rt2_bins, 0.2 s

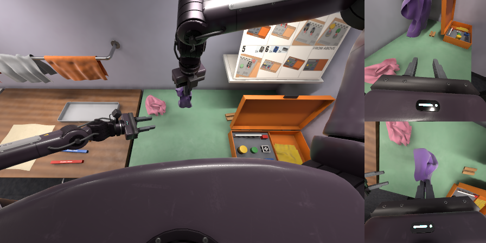R 475 -60 310, 4 1 -100, 30 -95 0, 3. L 407 118 193, 29 -86 -41, -95 -32 0, 40. Base. Head -6 62. Camera 130 -3 711, 46 -5 -89, -10 -99 0

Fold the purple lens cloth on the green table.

0 146 129 71 128 128 127 245 123 127 130 128 127 128 162 128 128 128 128 128
